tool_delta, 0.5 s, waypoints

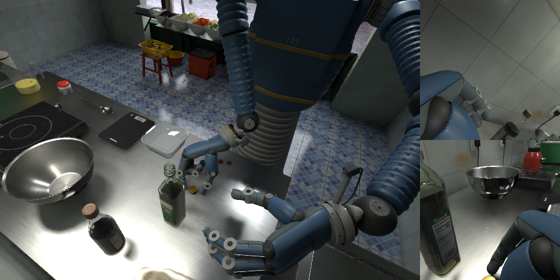R -14 680 432, -12 85 -52, -97 0 23, 24, tips 27 40 198, 28 110 200, 11 71 114, -19 65 105. L 75 479 229, -79 34 51, 54 0 84, 99, tips 26 -12 198, 37 -137 200, 7 -137 199, -22 -138 194. Camera 708, 5 71 71, 100 -7 0

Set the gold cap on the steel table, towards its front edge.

R515500472500500500507t500495500i499504500m500500505r500500502 L500500500500500500501t500500500i500499500r500500500
